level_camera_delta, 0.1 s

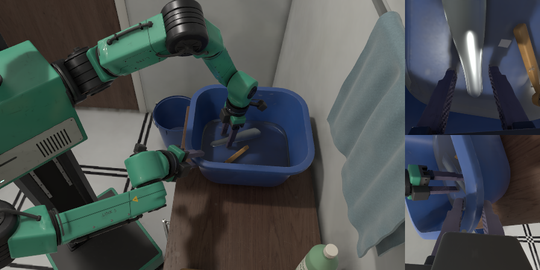R -15 739 493, 48 68 56, -43 73 -53, 24. L 78 858 652, -16 99 -5, 29 -1 -96, 42. Camera 1681, 0 79 61, 100 0 0

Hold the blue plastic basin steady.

R500501499500501502476 L500496500500500500500
